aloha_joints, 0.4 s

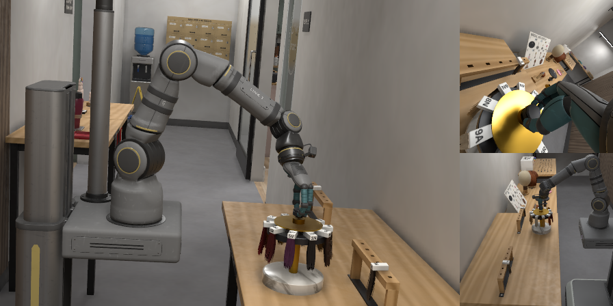R joints 26 12 27 113 -50 58 106, 456 -104 186, 1 1 -100, 22 -97 0, 24, tips 12 21 104, 17 58 105, 3 58 105. Torso joints 568. Base. Camera 146 -1509 594, 9 98 -19, 99 -8 8
[0.451, 0.210, 0.474, 1.975, -0.880, 1.020, 1.853, 0.30, 0.012, 0.021, 0.104, 0.017, 0.058, 0.105, 0.003, 0.058, 0.105, 0.568, 0.000, 0.000, 0.000]

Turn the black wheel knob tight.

[0.331, 0.582, 0.391, 1.456, -0.628, 1.668, 2.513, 0.12, 0.015, 0.036, 0.100, 0.017, 0.049, 0.102, 0.004, 0.054, 0.103, 0.568, 0.000, 0.000, 0.000]
